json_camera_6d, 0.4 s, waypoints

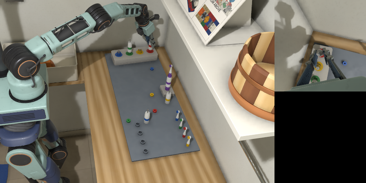R 80 -289 1789, 25 47 85, 68 54 -49, 23. Base. Camera 1132, 6 -72 -69
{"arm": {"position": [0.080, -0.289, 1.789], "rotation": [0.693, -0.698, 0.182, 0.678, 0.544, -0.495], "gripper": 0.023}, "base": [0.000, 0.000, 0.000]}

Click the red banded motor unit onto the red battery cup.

{"arm": {"position": [0.079, -0.287, 1.790], "rotation": [0.697, -0.687, 0.205, 0.679, 0.540, -0.497], "gripper": 0.037}, "base": [0.000, 0.000, 0.000]}
